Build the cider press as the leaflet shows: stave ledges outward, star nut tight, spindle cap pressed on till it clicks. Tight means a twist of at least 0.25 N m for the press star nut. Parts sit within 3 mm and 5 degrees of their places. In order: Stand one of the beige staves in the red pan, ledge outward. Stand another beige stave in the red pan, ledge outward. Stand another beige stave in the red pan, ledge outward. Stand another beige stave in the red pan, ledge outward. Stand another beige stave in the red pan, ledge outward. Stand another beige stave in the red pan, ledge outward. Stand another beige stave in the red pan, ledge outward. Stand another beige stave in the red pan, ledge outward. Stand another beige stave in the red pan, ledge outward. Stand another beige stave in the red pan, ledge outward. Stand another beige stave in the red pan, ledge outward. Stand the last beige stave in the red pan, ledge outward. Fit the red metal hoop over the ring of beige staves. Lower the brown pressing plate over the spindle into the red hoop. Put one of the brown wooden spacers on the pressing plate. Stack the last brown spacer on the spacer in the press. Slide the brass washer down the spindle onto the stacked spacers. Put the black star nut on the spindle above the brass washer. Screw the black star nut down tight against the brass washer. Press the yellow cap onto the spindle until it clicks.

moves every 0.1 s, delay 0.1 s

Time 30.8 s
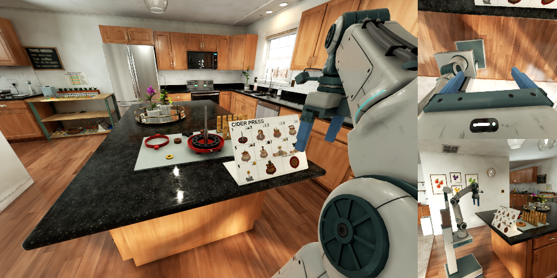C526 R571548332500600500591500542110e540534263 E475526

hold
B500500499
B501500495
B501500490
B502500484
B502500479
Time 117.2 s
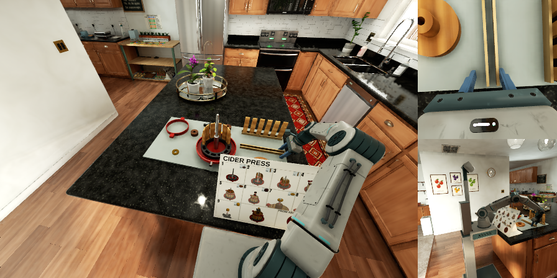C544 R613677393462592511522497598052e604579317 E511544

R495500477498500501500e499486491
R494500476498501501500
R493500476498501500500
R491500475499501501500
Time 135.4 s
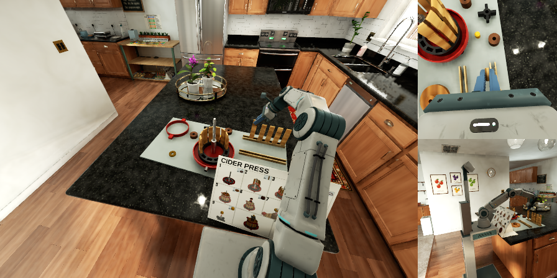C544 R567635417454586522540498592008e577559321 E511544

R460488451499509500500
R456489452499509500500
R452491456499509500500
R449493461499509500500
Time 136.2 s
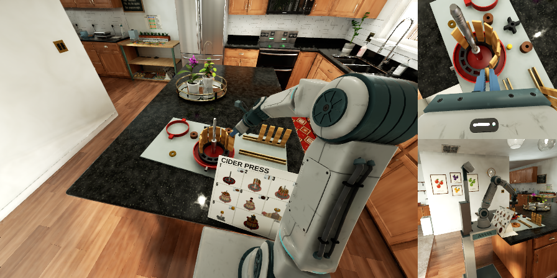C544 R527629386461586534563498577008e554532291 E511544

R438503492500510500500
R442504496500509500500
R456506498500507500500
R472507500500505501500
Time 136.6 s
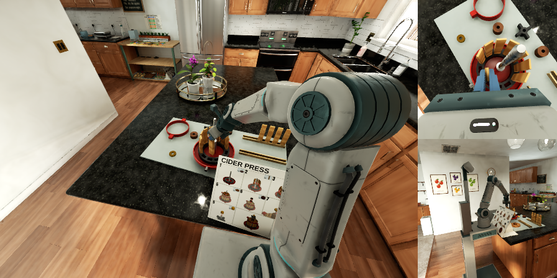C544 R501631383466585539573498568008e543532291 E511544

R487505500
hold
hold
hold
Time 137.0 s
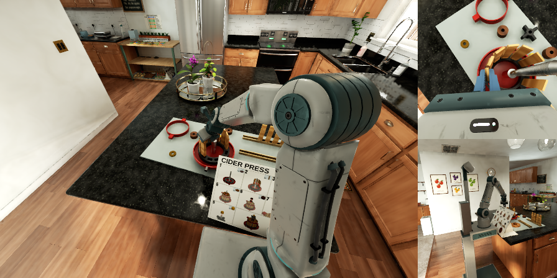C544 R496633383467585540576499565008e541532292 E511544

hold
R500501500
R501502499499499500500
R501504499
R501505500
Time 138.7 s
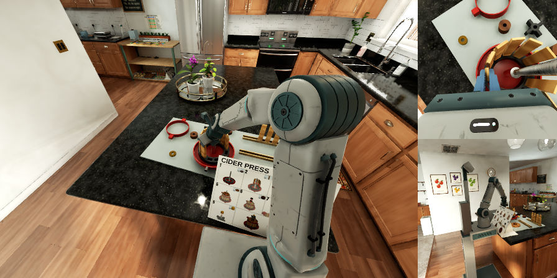C544 R496641383466586539575499566008e542535297 E511544

hold
hold
R500502500500500499515
R500502500500500499510
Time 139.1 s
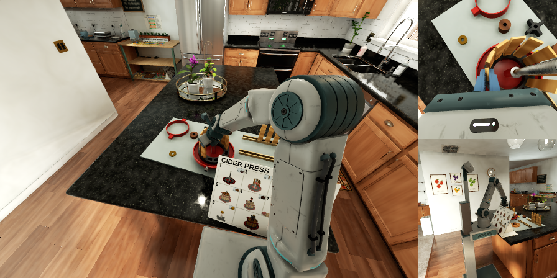C544 R496641383466585539575499566008e542535298 E511544

hold
R501502500500500500500
hold
R500500500
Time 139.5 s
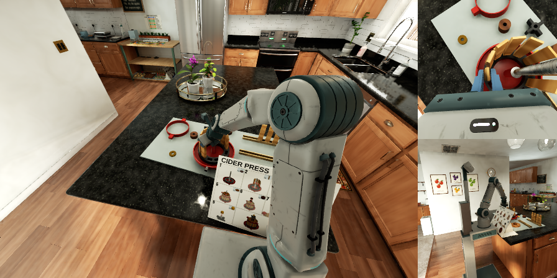C544 R496641383466586539575499566018e542535298 E511544

R499494500
R499485500
R502477499500501500500
R506473497500502500500
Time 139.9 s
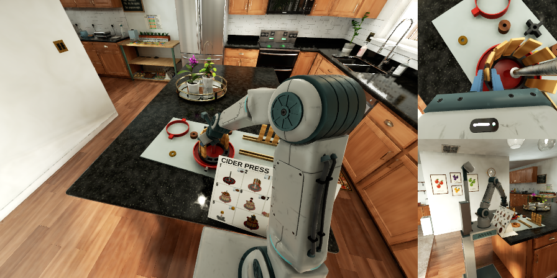C544 R496637383466586539575499566018e542533294 E511544

R516470494500506500516
R529467489500512500500
R542466485500518500500
R552469484500523500500
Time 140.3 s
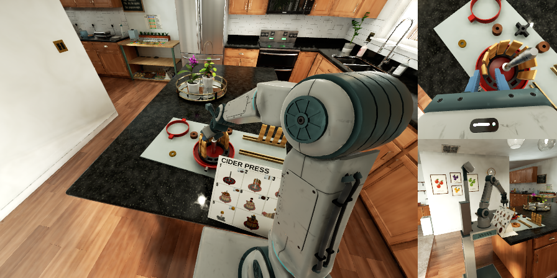C544 R505624379472585544583499556034e543527279 E511544

R557475488500528500500
R559480492499531500500
R560485498499533500500
R559490503500534500500
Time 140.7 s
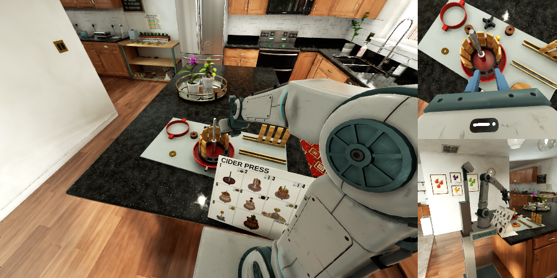C544 R529613374491585551599500517034e545525265 E511544

R557494507500535500500
R556497510500535499500
R555501513500535499500
R554504516500535500500
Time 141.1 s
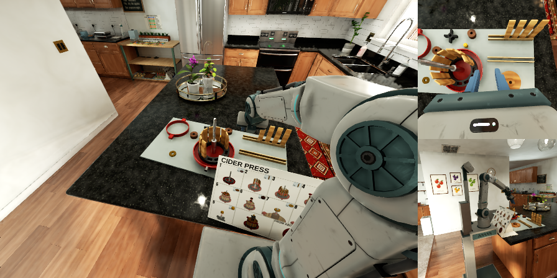C544 R554611377517585549594501467034e545525269 E511544

R554507520500534500500
R554509523500534499500
R554512525500534499500
R553514526500534500500
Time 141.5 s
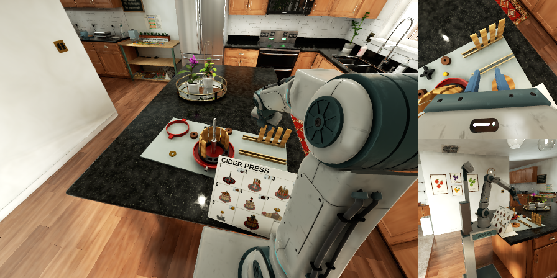C544 R577614385538586535566501425034e545530288 E511544

R553517528500534500500
R553520529500534499500
R553522530500533499500
R552524531500532499500
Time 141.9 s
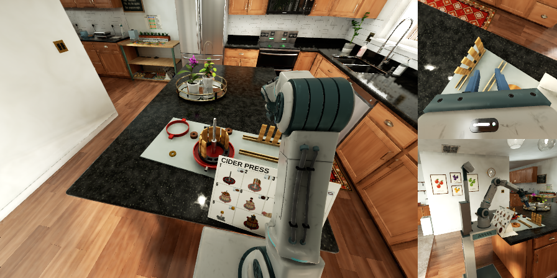C544 R602622399551586508515501401034e548545314 E511544

R549526530500530500500
R543528527501526500500
R535528522501521499500
R523526514501514499500
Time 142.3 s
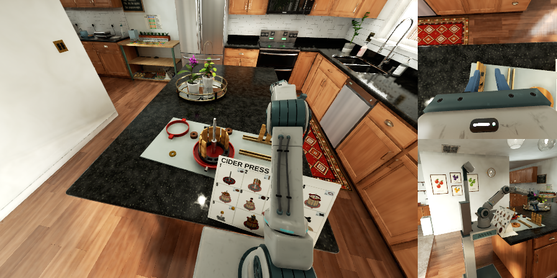C544 R621634410550586488475500403034e560573336 E511544

R512521508500507500500
R505509503
hold
R500499501501500499500
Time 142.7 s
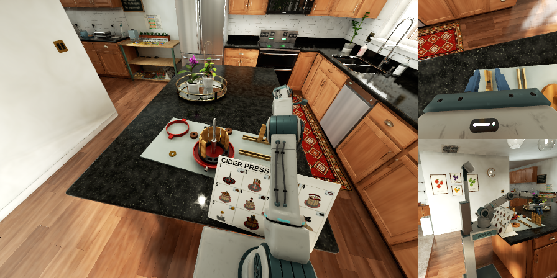C544 R624640412549586484469500405034e563582340 E511544

hold
hold
hold
hold
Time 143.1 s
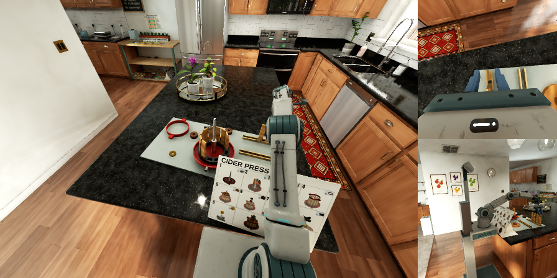C544 R624640412549586485469501405034e563582340 E511544

R500499500
R500498500
hold
hold
hold
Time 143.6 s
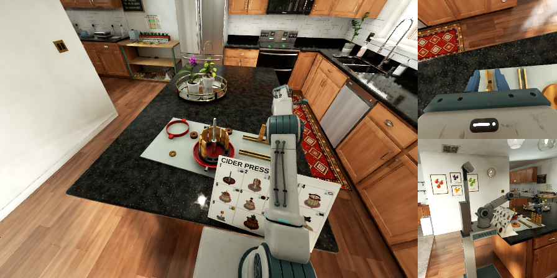C544 R624639412549586485469501405034e563582340 E511544

R500508501
R499516502500499500500
R499518502
R499514501
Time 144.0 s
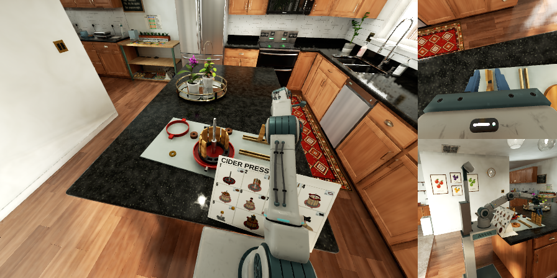C544 R624644413550586485470501405034e563583340 E511544

R500511499
R500508499
R500505500
hold
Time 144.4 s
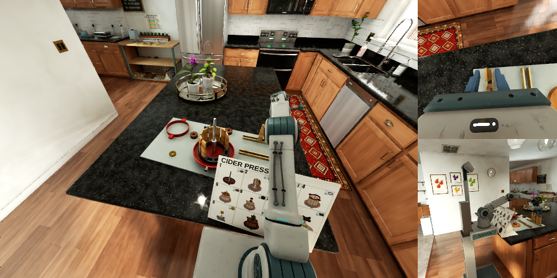C544 R624648413550586485469501405034e563584341 E511544

R501501500
R501500500500500500466
hold
hold
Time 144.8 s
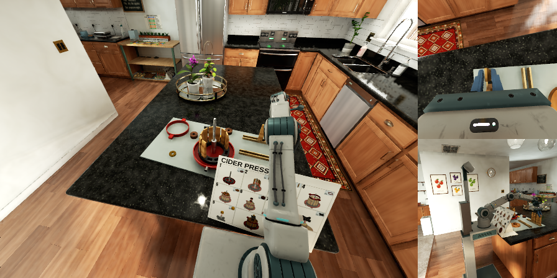C544 R624648413550586485469501405008e563585341 E511544

hold
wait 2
R500490500
R500480500
R500478497501498500500
